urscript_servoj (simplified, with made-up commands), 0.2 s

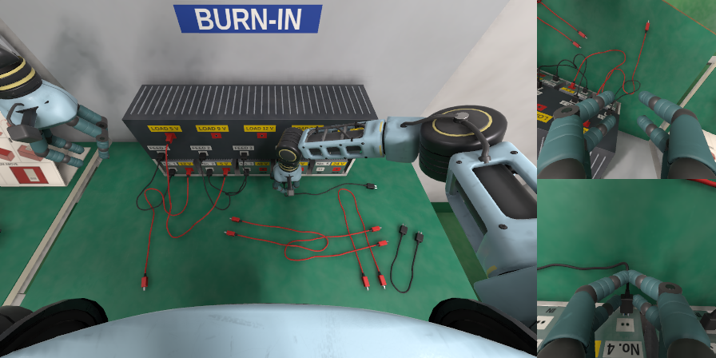R joints 85 17 -117 82 85 -59 -25, 492 -56 49, 8 1 -100, -6 100 0, 0, tips 19 -2 129, 19 6 131, -19 14 130, -19 -13 130. L joints 107 81 -87 116 102 -107 -28, 389 351 347, 0 0 -100, -42 91 0, 29, tips 19 23 131, 19 -23 131, -19 -22 131, -19 23 131. Torso joints 762. Base. Head 0 57. Camera 124 2 650, 55 0 -84, 0 -100 0
right: servoj([1.4883, 0.2923, -2.0412, 1.4237, 1.4784, -1.0317, -0.4337])
right: rq_move(255)
right: set_thumb([0.019, -0.002, 0.129])
right: set_index([0.019, 0.006, 0.131])
right: set_middle([-0.019, 0.014, 0.130])
right: set_ring([-0.019, -0.013, 0.130])
left: servoj([1.8742, 1.4073, -1.5116, 2.0213, 1.7805, -1.8690, -0.4890])
left: rq_move(189)
left: set_thumb([0.019, 0.023, 0.131])
left: set_index([0.019, -0.023, 0.131])
left: set_middle([-0.019, -0.022, 0.131])
left: set_ring([-0.019, 0.023, 0.131])
set_torso([0.762])
set_base([0.000, 0.000, 0.0000])
set_head([-0.0008, 0.9883])

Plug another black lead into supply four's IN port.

right: servoj([1.4860, 0.2895, -2.0395, 1.4129, 1.4820, -1.0322, -0.4418])
right: set_thumb([0.018, 0.035, 0.094])
right: set_index([0.019, -0.043, 0.067])
right: set_middle([-0.019, -0.037, 0.073])
right: set_ring([-0.019, 0.037, 0.073])
set_base([0.000, 0.000, -0.0002])
